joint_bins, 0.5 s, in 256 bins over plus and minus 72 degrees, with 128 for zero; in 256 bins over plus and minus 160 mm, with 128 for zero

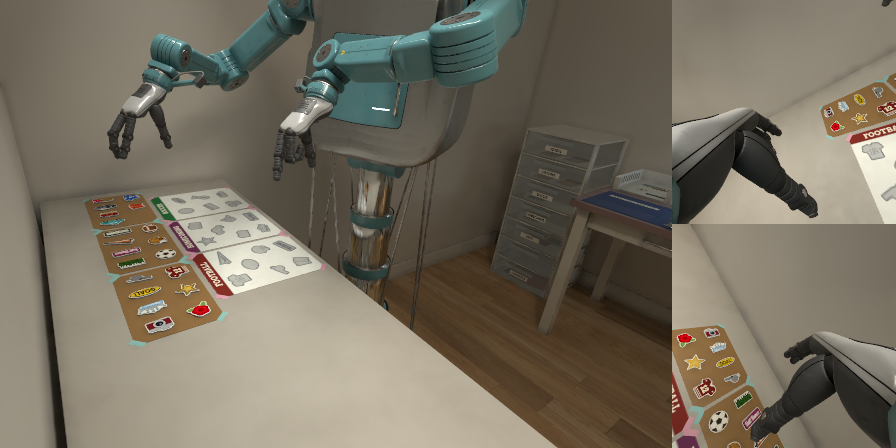R joints 3 51 -5 115 39 -70 24, 427 -373 286, 0 0 -100, 100 0 0, 96, tips 15 -12 123, 21 106 124, 4 106 125. L joints 76 8 -104 116 35 -97 111, 346 -25 296, 0 0 -100, -100 0 0, 72, tips 15 12 123, 15 -105 124, 6 -44 77. Torso joints 522. Base. Camera 983 429 535, -80 -44 -41, -51 86 7

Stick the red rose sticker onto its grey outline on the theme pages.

128 128 128 128 128 128 128 196 128 128 128 123 128 128 129 80 99 128 128 128 128 128 128 128 192 128 128 128 128 128 128 128 128 128 128 128 128 128
